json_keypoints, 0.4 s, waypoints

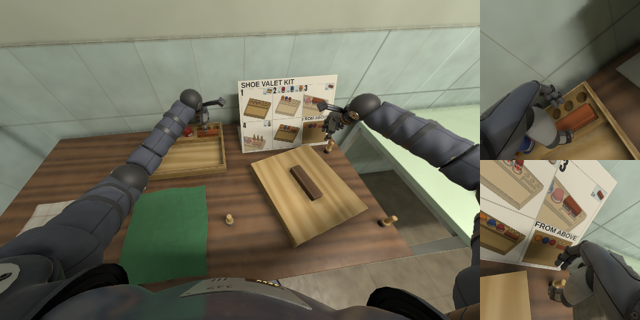R 645 -319 127, -1 0 -100, 98 -20 -1, 38, tips 15 20 124, 24 73 125, 7 74 125, -10 40 66, -21 39 59. L 710 209 89, 1 0 -100, -98 -20 -1, 51, tips 15 -14 124, 24 -79 125, 7 -80 126, -10 -40 66, -21 -40 59. Base. Head 4 52. Camera 125 5 585, 61 4 -79, 7 -100 0
{"right": {"points": [646.0, -319.5, 247.3, 616.7, -313.6, 127.4, 674.0, -325.0, 127.1], "thumb": [15.1, 20.1, 124.1], "index": [23.7, 73.4, 125.2], "middle": [6.6, 73.6, 125.2], "ring": [-10.5, 40.1, 66.1], "little": [-21.2, 38.9, 59.4]}, "left": {"points": [709.6, 209.0, 209.2, 675.9, 202.0, 89.0, 745.1, 215.8, 89.5], "thumb": [15.5, -14.2, 124.5], "index": [24.2, -79.4, 125.4], "middle": [6.8, -80.1, 125.8], "ring": [-10.1, -40.2, 65.8], "little": [-21.2, -39.5, 59.3]}, "base": [0.0, 0.0, 0.000], "head": [0.070, 0.907]}

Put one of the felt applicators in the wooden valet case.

{"right": {"points": [660.3, -373.9, 230.4, 631.6, -367.5, 110.5, 688.3, -379.6, 110.3], "thumb": [15.3, 20.0, 124.1], "index": [23.6, 72.9, 125.3], "middle": [6.8, 73.4, 125.3], "ring": [-10.6, 40.2, 66.2], "little": [-21.5, 38.8, 59.3]}, "left": {"points": [709.6, 209.1, 208.5, 675.7, 202.0, 88.3, 745.1, 215.9, 88.8], "thumb": [15.5, -14.3, 124.5], "index": [24.1, -79.5, 125.4], "middle": [6.8, -80.2, 125.8], "little": [-20.8, -39.6, 59.4]}}
